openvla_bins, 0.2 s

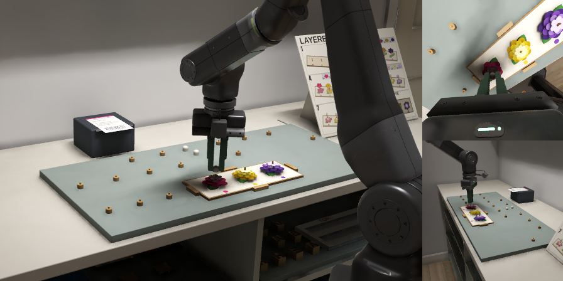R 11 53 1415, -5 94 34, 100 4 3, 13. Base. Camera 597, 5 -94 -34

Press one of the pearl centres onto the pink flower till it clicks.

128 132 129 128 128 128 1 128 128 128
